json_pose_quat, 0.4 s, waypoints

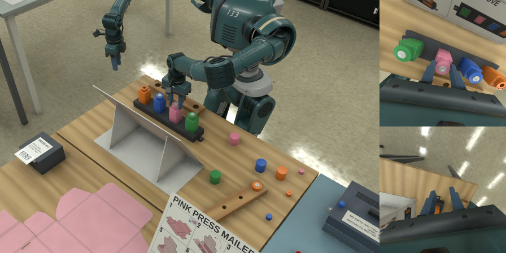R 478 -253 997, 0 2 -100, -64 -77 -1, 33. L 349 57 963, 1 1 -100, 49 -87 0, 34. Base. Camera 934 1147 2050, -37 -61 -70, -88 48 4
{"right": {"position": [0.478, -0.253, 0.997], "rotation": [0.007, -0.941, 0.339, 0.004], "gripper": 0.033}, "left": {"position": [0.349, 0.057, 0.963], "rotation": [0.002, -0.967, -0.255, -0.006], "gripper": 0.034}, "base": [0.000, 0.000, 0.000]}

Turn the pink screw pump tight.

{"left": {"position": [0.348, 0.058, 0.963], "rotation": [0.007, -0.985, 0.173, -0.006], "gripper": 0.000}}
